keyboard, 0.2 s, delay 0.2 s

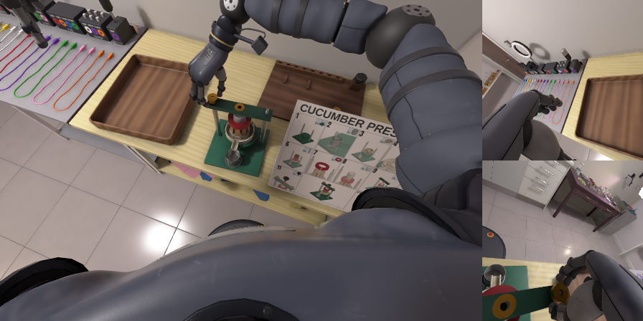R -82 442 392, 0 100 0, -79 0 -61, 34, tips 15 22 124, 24 71 126, 6 71 125, -10 40 66, -21 39 60. L -368 225 375, 0 100 1, 46 1 -89, 96, tips 15 12 123, 21 -106 124, 4 -106 125, -13 -107 122, -28 -104 102. Base. Head -12 66. Camera 655, 0 91 41, 100 0 0

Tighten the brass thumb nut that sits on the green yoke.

R> q8 x21 thumb 1 13 -4 index -1 -5 -2 middle 0 -5 -2 ring 0 0 -2 little 1 0 -3
